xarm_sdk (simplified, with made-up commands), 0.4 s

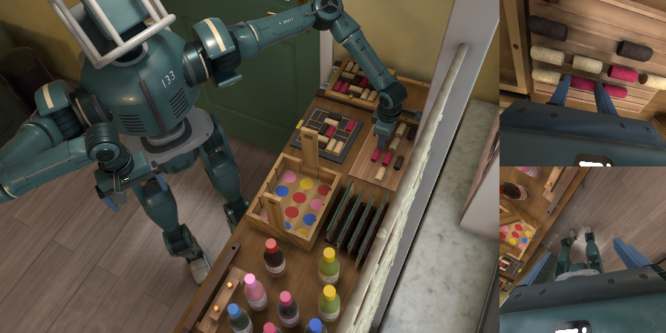R 333 -115 352, 0 0 -100, 0 -100 0, 110. L 293 615 31, -3 1 -100, 60 -80 -2, 44. Base. Camera 968 6 1221, -55 13 -82, 42 90 -13
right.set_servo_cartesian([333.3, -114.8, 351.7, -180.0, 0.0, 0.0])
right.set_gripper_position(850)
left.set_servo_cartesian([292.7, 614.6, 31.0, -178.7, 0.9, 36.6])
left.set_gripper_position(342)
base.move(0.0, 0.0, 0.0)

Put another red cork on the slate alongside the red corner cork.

left.set_servo_cartesian([292.6, 614.5, 41.4, -178.7, 0.9, 36.6])
left.set_gripper_position(291)
base.move(-0.1, 0.1, 0.0)
